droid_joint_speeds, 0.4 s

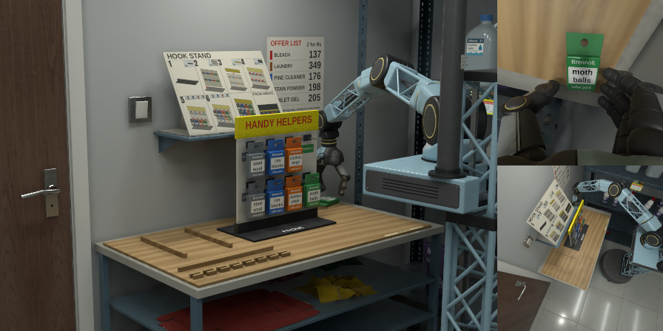R joints 35 74 21 49 -28 59 -26, 874 -421 68, 1 -7 -100, 98 21 0, 75, tips 0 -50 176, 30 48 178, 0 48 178, -30 48 178. Torso joints 619. Base. Camera -1024 1689 658, 74 -65 -17, -66 -75 0

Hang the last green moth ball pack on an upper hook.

[-0.02, 0.03, 0.00, -0.04, 0.00, 0.00, 0.00, 0.51, 0.000, 0.000, 0.000, 0.000, 0.000, 0.000, 0.000, 0.000, 0.000, 0.000, 0.000, 0.000, 0.000, 0.000, 0.000, 0.000]
